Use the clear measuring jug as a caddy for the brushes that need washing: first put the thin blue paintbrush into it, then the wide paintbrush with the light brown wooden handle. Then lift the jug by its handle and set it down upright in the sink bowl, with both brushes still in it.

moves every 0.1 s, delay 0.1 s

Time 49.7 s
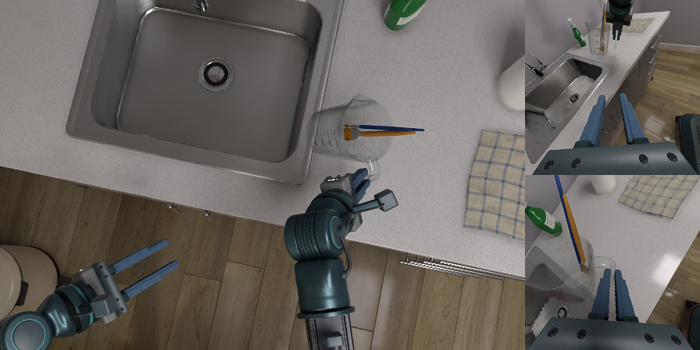C582 R541750286542580543528534410008e519700233 L461736254568557545543519412026e425700201

R497487506497494486500
R497486506497494486500
R496485506497494486500
R495484506497495486500
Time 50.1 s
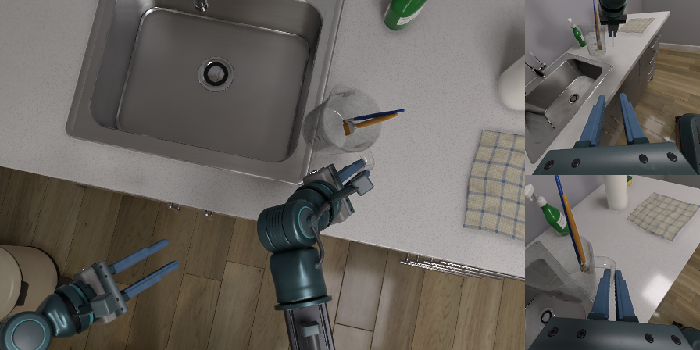C582 R540746289554572543543521412008e511700236 L461736254568557545543519412026e425700201

R495484506497495486500
R495484506498496487500
R496487504499497490500
R497490502499498493500
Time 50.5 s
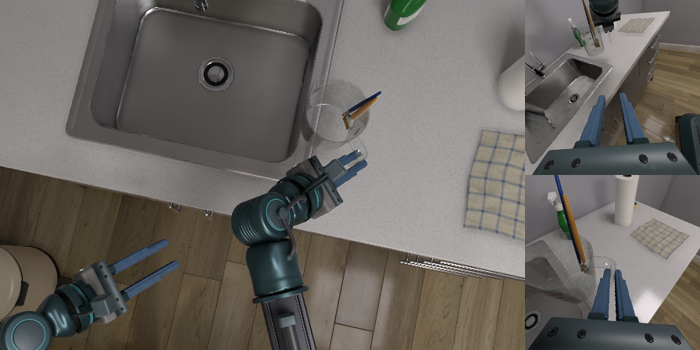C582 R538739292565562544552507415008e503700239 L461736254568557545543519412026e425700201

R499494501
R499496500500499498500
hold
hold
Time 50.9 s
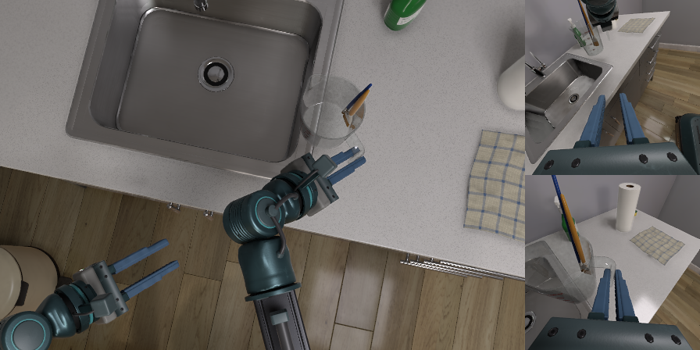C582 R537738293567560544553504415008e501700240 L461736254568557545543519412026e425700201

hold
hold
hold
R501499499
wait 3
R495499505502501501500
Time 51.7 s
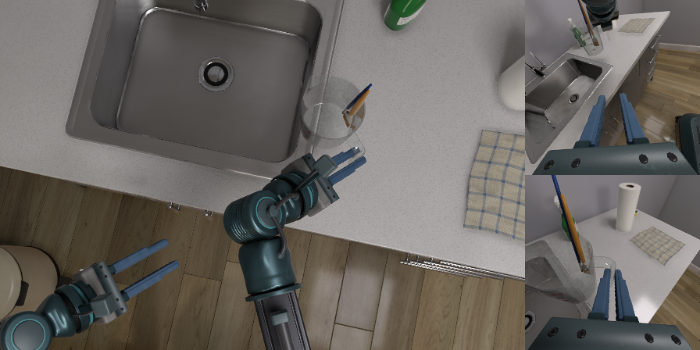C582 R538738293567560544553504415008e502700240 L461736254568557545543519412026e425700201

R490499511502503502500
R483499520502504501500
R479498526501505500500
R476498529501506500500
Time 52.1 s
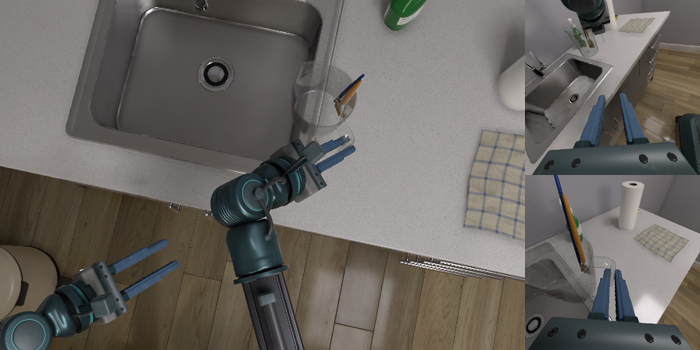C582 R531738301568560542548506413008e495700250 L461736254568557545543519412026e425700201

R475498529501506500500
R475498529501506500500
R476498529500505500500
R476498529500505500500
